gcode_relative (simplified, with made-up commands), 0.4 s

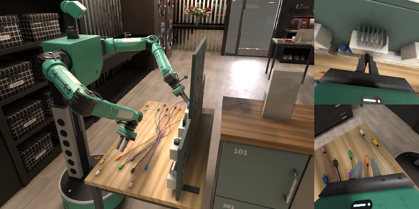R 460 -290 884, -26 -59 -76, -92 39 0, 28. L 765 174 1019, 64 0 -77, -1 -100 0, 13. Base. Camera 954 -1148 1649, -27 85 -45, 96 29 -1

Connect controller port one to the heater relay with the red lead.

T1 G91 G1 X1.2 Y0.0 Z-0.8
T2 G91 G1 X-8.5 Y0.0 Z-0.2 A0.0 B0.0 C0.0 S0.0
M100 (base) 0.4 0.0 0.0
